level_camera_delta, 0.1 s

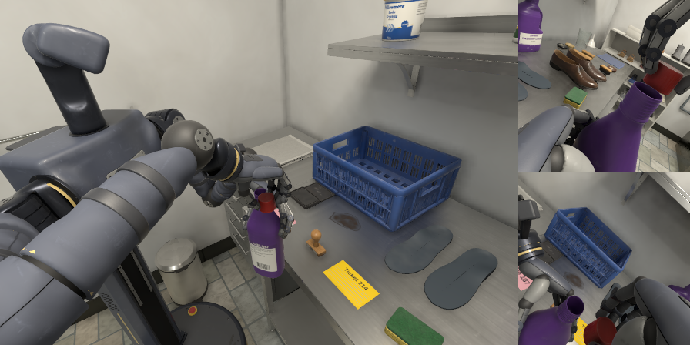R -21 330 429, 12 99 9, 77 -15 62, 27, tips 16 27 124, 21 69 125, 4 70 125, -12 64 122, -28 66 109. L -33 452 473, -29 50 -82, -94 0 34, 78, tips 15 -3 125, 20 -94 126, 3 -96 125, -13 -96 121, -27 -93 108. Camera 641, -5 52 85, 100 10 0

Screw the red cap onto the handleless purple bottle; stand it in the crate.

R473486481500500501485t502526491i499486496m501489496r500501500l500500500 L484504456500500500485t504473499i500514501m501508500r501505500l500500500
